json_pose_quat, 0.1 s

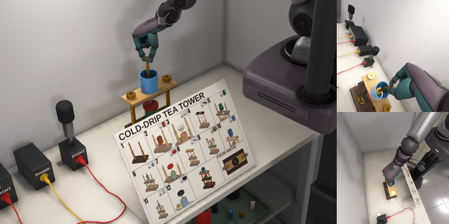R 514 150 365, 1 1 -100, 91 41 2, 0, tips 16 36 125, 16 55 126, 6 44 64, -10 42 57, -21 41 52. Base. Camera -546 1045 1170, 60 -55 -59, -70 -71 -5
{"arm": {"position": [0.514, 0.150, 0.365], "rotation": [0.003, 0.541, 0.841, 0.009], "gripper": 0.000, "thumb": [0.016, 0.036, 0.125], "index": [0.016, 0.055, 0.126], "middle": [0.006, 0.044, 0.064], "ring": [-0.010, 0.042, 0.057], "little": [-0.021, 0.041, 0.052]}, "base": [0.000, 0.000, 0.000]}

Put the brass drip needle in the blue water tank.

{"arm": {"position": [0.514, 0.149, 0.358], "rotation": [0.001, 0.541, 0.841, 0.008], "thumb": [0.017, 0.046, 0.123], "index": [0.017, 0.046, 0.123], "ring": [-0.011, 0.042, 0.057]}}
